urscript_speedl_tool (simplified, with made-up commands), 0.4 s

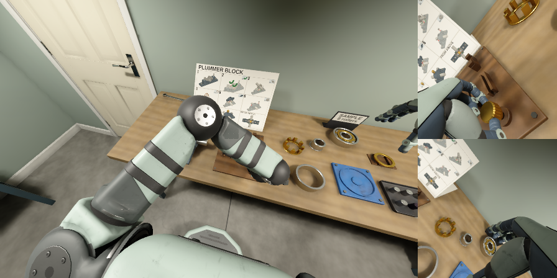R 440 254 220, 0 100 0, 25 0 97, 81, tips 13 -10 103, 18 89 104, 3 90 105, -11 90 102. L 186 559 273, 0 100 -1, -17 -1 -99, 13, tips 14 -21 91, 15 -56 92, 6 -37 55, -8 -34 50. Base. Head 14 52. Camera 597, 0 79 62, 100 0 0

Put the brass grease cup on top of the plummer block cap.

right: speedl(in_tool([0.000, 0.000, 0.000, 0.00, 0.00, 0.00]), a=5)
right: rq_move(0)
right: set_thumb([0.000, 0.000, 0.000])
right: set_index([0.000, 0.000, 0.000])
right: set_middle([0.000, 0.000, 0.000])
right: set_ring([0.000, 0.000, 0.000])
left: speedl(in_tool([-0.026, -0.010, -0.187, -0.01, 0.00, -0.06]), a=5)
left: rq_move(255)
left: set_thumb([0.000, 0.000, 0.000])
left: set_index([0.000, 0.000, 0.000])
left: set_middle([0.000, -0.003, -0.004])
left: set_ring([0.000, -0.003, -0.004])
set_base([0.000, 0.000, 0.000])
set_head([0.00, 0.00])
